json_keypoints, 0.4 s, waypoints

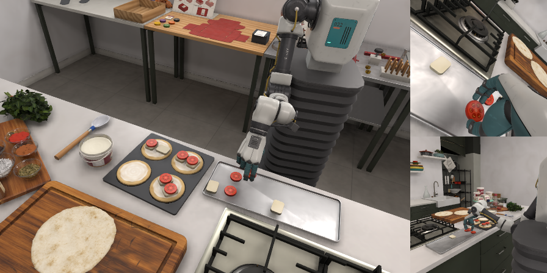R 548 -251 55, 0 0 -100, 98 -20 0, 36, tips 15 20 124, 24 71 126, 7 72 125, -10 40 62, -21 40 56. Base. Camera 1235 -316 758, -76 -11 -64, -20 98 6
{"arm": {"points": [547.5, -250.6, 174.8, 520.0, -245.2, 54.8, 575.2, -256.5, 54.8], "thumb": [15.1, 20.0, 124.2], "index": [24.1, 70.6, 125.5], "middle": [6.5, 72.0, 124.9], "ring": [-9.8, 39.9, 62.0], "little": [-21.0, 39.5, 56.3]}, "base": [0.0, 0.0, 0.000]}

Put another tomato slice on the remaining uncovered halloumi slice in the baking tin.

{"arm": {"points": [531.4, -331.3, 185.0, 511.3, -326.9, 65.0, 551.6, -335.9, 65.1], "thumb": [15.1, 23.7, 123.7], "index": [23.6, 68.7, 125.6], "middle": [6.5, 69.8, 124.3], "ring": [-10.0, 40.0, 61.8], "little": [-20.8, 40.4, 55.0]}}
